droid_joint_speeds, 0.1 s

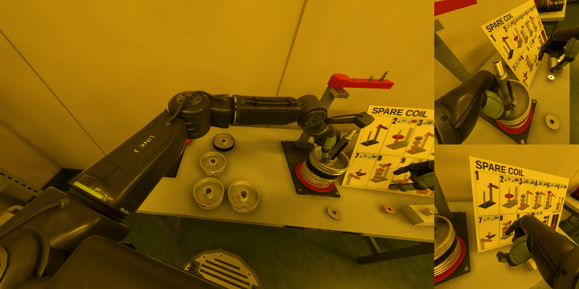R joints 64 92 -66 115 64 -46 69, 477 -422 134, 27 31 -91, 88 -47 10, 29, tips 15 16 124, 15 77 126, 6 43 74, -10 41 66, -22 40 59. L joints 94 -6 -94 65 88 -44 50, 507 -244 143, -23 -37 -90, -84 54 0, 17, tips 15 -25 124, 14 -69 125, 7 -45 63, -10 -42 56, -22 -42 51. Torso joints 284. Base. Head 17 45. Camera 99 21 514, 67 21 -71, 30 -95 0

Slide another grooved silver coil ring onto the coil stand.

[0.00, 0.00, 0.00, 0.00, 0.00, 0.00, 0.00, 0.70, 0.000, 0.000, 0.000, 0.000, 0.000, 0.000, 0.000, 0.000, 0.000, 0.000, 0.000, 0.000, 0.000, 0.000, 0.000, -0.04, 0.00, -0.02, 0.00, -0.03, 0.03, 0.01, 0.98, 0.000, 0.000, 0.000, 0.000, 0.000, 0.000, 0.000, 0.000, 0.000, 0.000, 0.000, 0.000, 0.000, 0.000, 0.000, 0.000, 0.000, 0.000, 0.00, 0.00, 0.00]
